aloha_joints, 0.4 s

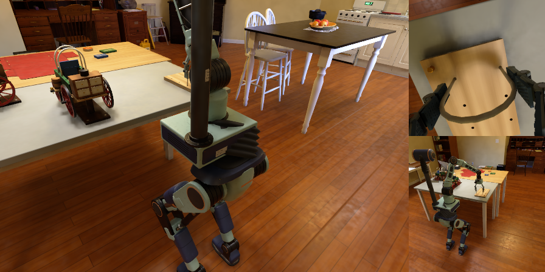R joints -5 30 -50 107 29 55 -60, 424 -254 898, 4 0 -100, -4 100 0, 102. Torso joints 271. Base. Camera -563 545 1320, 63 -56 -54, -65 -76 3
[-0.095, 0.517, -0.867, 1.867, 0.513, 0.956, -1.042, 0.74, 0.271, 0.000, 0.000, 0.000]

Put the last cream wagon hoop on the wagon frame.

[-0.137, 0.484, -0.919, 1.839, 0.483, 1.017, -1.018, 0.67, 0.271, 0.000, 0.000, 0.000]
